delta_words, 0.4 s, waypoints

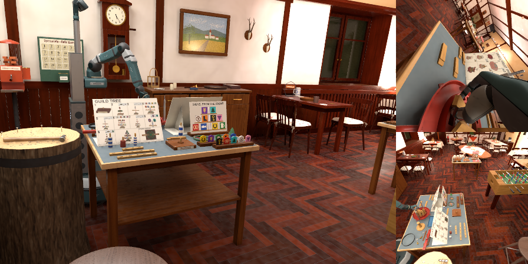R -336 460 2321, 8 94 -33, 99 -10 -4, 12, tips 15 27 124, 15 64 125, 7 44 71. Base. Camera 1311, 1 25 97, 100 -5 0

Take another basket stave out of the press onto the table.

R up 29 away 2 tipaway 0 close 12t501516496i502485495m500500496 B500500500
